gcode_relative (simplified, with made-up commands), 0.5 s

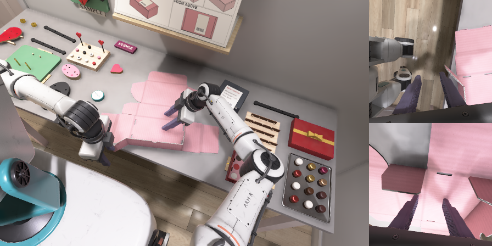R 508 -18 819, -13 53 -84, -97 -24 0, 58. L 271 100 887, 0 0 -100, 97 25 0, 45. Base. Camera 90 -191 1601, 48 11 -87, 34 -94 7

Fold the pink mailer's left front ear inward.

T1 G91 G1 X0.0 Y0.0 Z0.0 A0.0 B0.0 C0.0 S58.2
T2 G91 G1 X0.9 Y2.7 Z-35.8
